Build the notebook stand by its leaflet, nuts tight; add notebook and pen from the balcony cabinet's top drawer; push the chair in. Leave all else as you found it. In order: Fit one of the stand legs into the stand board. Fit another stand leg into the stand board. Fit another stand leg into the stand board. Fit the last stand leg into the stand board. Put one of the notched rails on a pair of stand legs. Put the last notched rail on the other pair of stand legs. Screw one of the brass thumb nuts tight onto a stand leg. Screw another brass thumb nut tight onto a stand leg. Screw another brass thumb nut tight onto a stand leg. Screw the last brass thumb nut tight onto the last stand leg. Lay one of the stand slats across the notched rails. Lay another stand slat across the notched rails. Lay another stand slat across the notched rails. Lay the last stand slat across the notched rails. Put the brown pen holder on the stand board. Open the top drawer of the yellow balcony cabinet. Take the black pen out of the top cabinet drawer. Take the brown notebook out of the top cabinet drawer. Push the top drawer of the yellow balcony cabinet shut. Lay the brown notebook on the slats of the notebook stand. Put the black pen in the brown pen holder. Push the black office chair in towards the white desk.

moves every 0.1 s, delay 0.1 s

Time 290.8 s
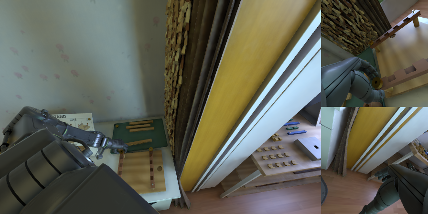C545 R578720230497600491531510595081t513490603i518589604m503590605r489590602l476588586e571617164 L439694345500600500407500464032t513483604i520438605m505438605r491467556l482467550e403583312 E535545

L501499498500503500500t500490500i500510500m500505500
L500499499500504500500t500496500i500505500m500505500
L500499499500505500500t500502500i500501500m500505500
L500499500500507500500t500498499i500502499m500501499
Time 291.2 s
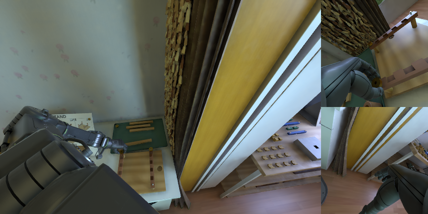C545 R578720231497600491531510595081t513490603i518589604m503590605r489590602l476588586e571617164 L439693345500600500406500467020t513477605i520445606m505444606r491467556l482467550e403583312 E535545

L501500499500515500500t501490497i499506498m500503498r500500498l500500499
L500500499500524500500t501486497i499508498m500505498l501500498
L500499499500533500500t501488497m500505498r500500497
L500499499500540500500t500488497l501500498
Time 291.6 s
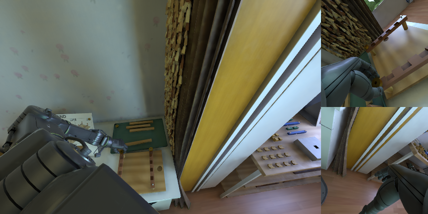C545 R578720231497600491531510595081t513490603i518589604m503590605r489590602l476588586e571617164 L439694345500600500401500483018t513476604i520446605m505446605r491467554l482467549e404583314 E535545

L500499499500545500500t500486496i499508498m500505498r500500498l501500498
L500499499500549501500t500484495m500506497r500500498
L500499499500553501500t500483495i498509498r500500498l500500498
L501499499500556501500r500500498l500500498e529513519
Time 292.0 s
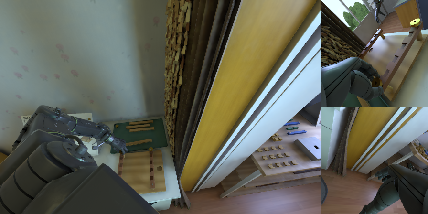C545 R578720230497600491531510595081t513490603i518589604m503590605r489590602l476588586e571617164 L439693345501600500405501531017t513476604i520447605m505446604r492467552l483467546e409586317 E535545

L501499499500559501500i498508497m500506498r500500498
L501499500500561501500
L501499500500563500500r500499498l500499498
L501499500500565500500
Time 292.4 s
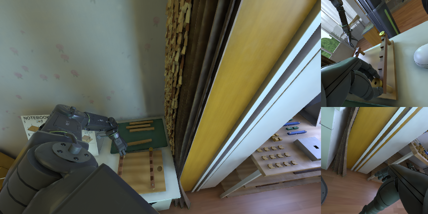C545 R578720230497600491531510595081t513490603i518589604m503590605r489590602l476588586e571617164 L439694345500600500441500581017t513476604i520447605m504446604r492467550l482467545e418590322 E535545

L501499499500567500500
L501499499500570501500
L501499499500572501500r500499499l500499500
L501499499500572501500
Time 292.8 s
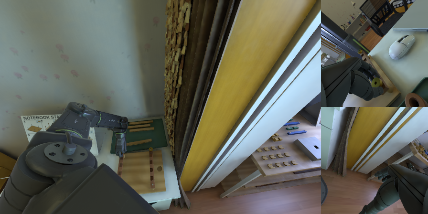C545 R578720230497600491531510595081t513490603i518589604m503590605r489590602l476588586e571618164 L438694345501600500510500600017t513476604i520447605m504446605r492466548l482466543e425592327 E535545

L501499499500563500500
L501499499500551500500
L501499499500532500500
L501500498500517500500
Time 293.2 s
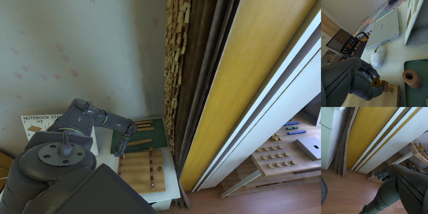C545 R578720230497600491531510595081t513490603i518589604m503590605r489590602l476588586e570617164 L438694345500600500569500573017t513476604i520446605m504446605r492465548l482465543e428590329 E535545

Lt500487496i499508498m501504499r500499499
Lt500489497i499506498m501503499
hold
Lt499489497
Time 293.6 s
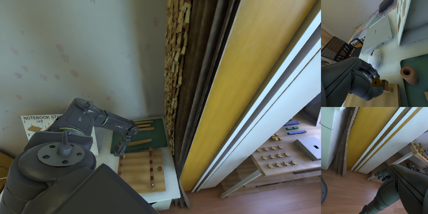C545 R578720230497600491531510595081t513490603i518589604m503590605r489590602l476588586e571617164 L439694345500600500575500566017t513476604i520446605m505445605r492464547l482465543e428590330 E535545

Lt499492498i499505499m500503499
L500499499500498500500t500497500i500502500m500501500
L500499499500494500500t500501500i500499500m500499500
L500499499500485500500t500501500i500499500
L500500499500473500500t500502500i500498500m500498500
L500500499500455500500t500502500i500498500m500497500
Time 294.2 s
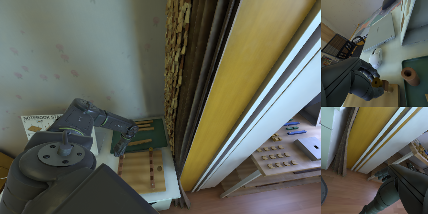C545 R578720230497600491531510595081t513490603i518589604m503590605r489590602l476588586e570618164 L439694345500600500569500572021t513478605i520444605m505444605r492464547l482465543e428590329 E535545

L499500499500439500500t500505500i500494500m500495500r500501501l500500501
L499499499500428500500l500501503
L499499499500422500500m500497500r500501505
L499499500500420500500r500501504l501502504e477499486
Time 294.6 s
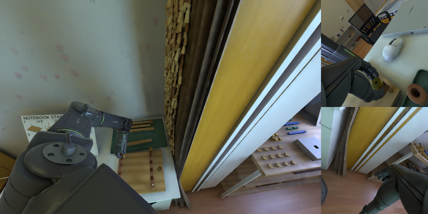C545 R578720230497600491531510595081t513490603i518589604m503590605r489590602l476588586e570617164 L439694345500600500513500599030t513482605i521439606m505439605r492465548l482466545e427592328 E535545

L500499500500420499500i499500500
L500499500500420499500r500500502l500500502
L499499500501420499500l500500501
L499498500500422500500r500500502l500500502
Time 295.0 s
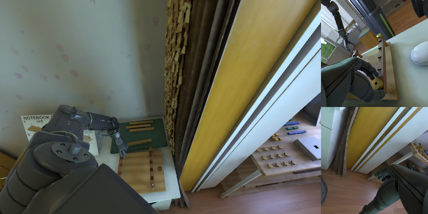C545 R578720230497600491531510595081t513490603i518589604m503590605r489590602l476588586e571617164 L439694345500600500434500575032t513483605i520438606m505438605r492466552l482467548e419591323 E535545

L498498500500425500500
L498498500500431500500r500500502
L498498499500438500500
L498499499500450500500r500500502
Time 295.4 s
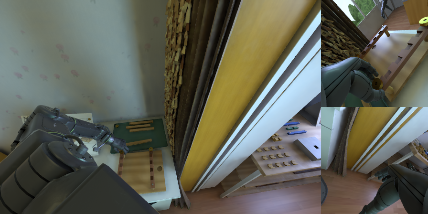C545 R578720230497600491531510595081t513490603i518589604m503590605r489590602l476588586e571617164 L440694345500600500400500505032t513483605i520438606m505438605r492466554l482467550e408586317 E535545

L498499498500463500500
L499500498500478500500
L500500498
hold
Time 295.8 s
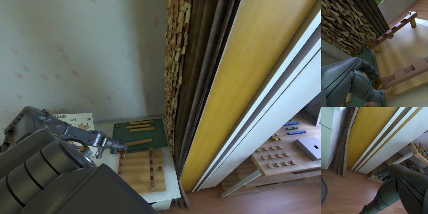C545 R578720231497600491531510595081t513490603i518589604m503590605r489590602l476588586e571617164 L439694345500600500406500466032t513483605i520438606m505438605r492466556l482467550e403583312 E535545

hold
hold
hold
L500499500500501500500t499495500i500506500m500505500
L500499500500502500500m500510500
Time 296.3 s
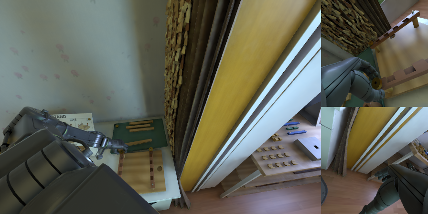C545 R578720230497600491531510595081t513490603i518589604m503590605r489590602l476588586e571617164 L439694345500600500407500464032t513483605i520438606m505438605r492466556l482467550e403583312 E535545

L500499500500503500500t500495500i500506500m500505500
L500500500500504500500t500495500i500506500m500505500
L500500500500504500500t500499500i500501500m500501500
L500499499501506500500t500493498i500503498m500504498r500500499
